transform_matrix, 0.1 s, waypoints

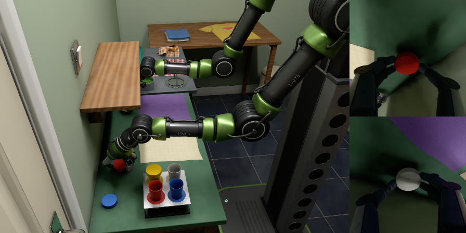R 672 -318 40, 33 25 -91, -64 77 -2, 45, tips 0 -30 145, 12 32 147, -12 31 147. L 687 88 43, 14 -38 -91, 93 36 0, 45, tips 0 30 145, 12 -32 146, -12 -32 147. Base. Camera 563 869 800, -9 -81 -58, -99 12 -1
right matrix: -0.691 -0.643 0.330 0.672 -0.592 0.765 0.251 -0.318 -0.414 -0.022 -0.910 0.040; gripper: 0.045; thumb: 0.000 -0.030 0.145; index: 0.012 0.032 0.147; middle: -0.012 0.031 0.147
left matrix: -0.326 0.934 0.144 0.687 0.852 0.356 -0.384 0.088 -0.410 -0.003 -0.912 0.043; gripper: 0.045; thumb: 0.000 0.030 0.145; index: 0.012 -0.032 0.146; middle: -0.012 -0.032 0.147
base: 0.000 0.000 0.000

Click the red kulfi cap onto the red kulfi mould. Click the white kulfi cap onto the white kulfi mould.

right matrix: -0.677 -0.648 0.350 0.630 -0.588 0.762 0.272 -0.220 -0.443 -0.022 -0.896 0.068; gripper: 0.030; thumb: 0.000 -0.020 0.142; index: 0.012 0.024 0.144; middle: -0.012 0.022 0.145
left matrix: -0.381 0.905 0.187 0.665 0.784 0.424 -0.454 0.127 -0.490 -0.026 -0.871 0.086; gripper: 0.031; thumb: 0.000 0.020 0.142; index: 0.012 -0.024 0.145; middle: -0.012 -0.022 0.145
base: 0.000 0.001 0.000
